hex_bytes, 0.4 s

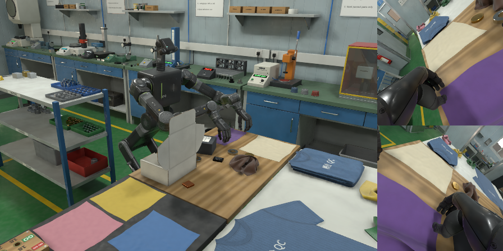R 229 807 1832, -1 100 1, 76 1 -65, 30, tips 15 24 124, 21 69 126, 4 69 125, -13 70 122, -27 72 109. L 381 806 2001, -1 100 0, -76 -1 65, 19, tips 15 -30 124, 22 -64 126, 4 -63 125, -12 -64 122, -28 -66 109. Base. Camera 1659, 0 36 93, 100 -1 0

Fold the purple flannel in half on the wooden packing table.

7FA7FD879800800800AF680080080080080080080080080080080080080080080080180687F800800800CEB800800800800800800800800800800800800800800800800800800
